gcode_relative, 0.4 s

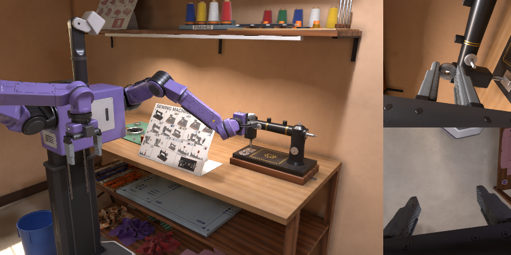R 368 -211 1035, 0 0 -100, 0 100 0, 94. L 607 503 1060, 0 100 0, 0 0 -100, 27. Base. Camera 1287 -773 1445, -60 74 -29, 78 63 1

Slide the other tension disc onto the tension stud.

T2 G91 G1 X-0.6 Y1.1 Z-33.2 A0.0 B0.0 C0.0 S0.1
